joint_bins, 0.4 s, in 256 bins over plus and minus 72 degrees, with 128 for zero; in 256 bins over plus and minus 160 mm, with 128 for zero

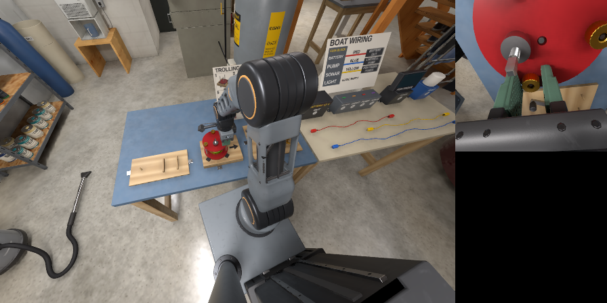R joints 2 14 128 0 38 95, 407 -9 950, 1 0 -100, 99 -12 1, 27. Torso joints 522. Base. Head -22 58. Camera 4 141 1536, 49 -20 -85, -37 -93 0

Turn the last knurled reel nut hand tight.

128 128 128 127 128 38 74 128 128 128 128 128 128
